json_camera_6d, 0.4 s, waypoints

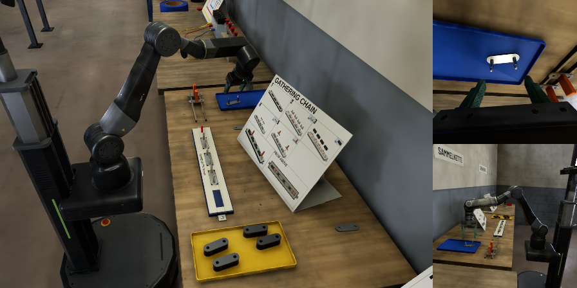R 81 -252 1512, -22 43 87, -90 26 -36, 72. Base. Camera 793, 0 -79 -61
{"arm": {"position": [0.081, -0.252, 1.512], "rotation": [0.382, 0.864, -0.329, -0.897, 0.260, -0.358], "gripper": 0.072}, "base": [0.000, 0.000, 0.000]}

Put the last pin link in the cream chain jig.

{"arm": {"position": [0.081, -0.220, 1.537], "rotation": [0.392, 0.859, -0.329, -0.893, 0.270, -0.360], "gripper": 0.071}, "base": [0.000, 0.000, 0.000]}
